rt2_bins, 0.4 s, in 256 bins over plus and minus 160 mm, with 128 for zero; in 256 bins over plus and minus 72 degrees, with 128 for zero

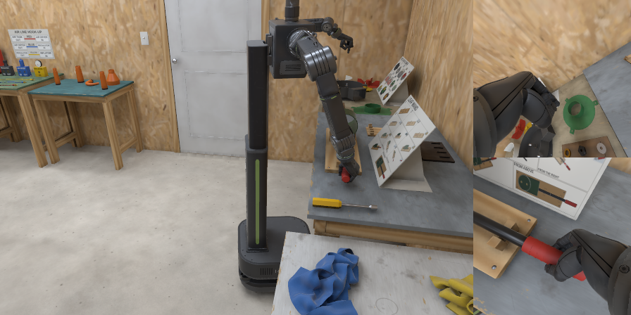R 211 -448 916, -27 47 -84, 89 -20 -40, 7, tips 10 28 102, 17 52 105, 4 44 102, -10 42 100, -23 49 92. L 462 439 1252, 21 0 -98, -98 0 -21, 0, tips 17 -37 68, 15 -38 104, 5 -36 63, -9 -34 55, -19 -32 50. Base. Camera -215 -1668 1595, 0 90 -43, 100 -1 -3

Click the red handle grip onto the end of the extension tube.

0 128 128 128 128 128 128 192 129 120 129 128 135 128 128 138 129 128 138 129 128 135 128 128 128 128 128 128 128 255 128 128 128 128 128 128 128 128 128 128 128 128 128 128 128 128 128 128
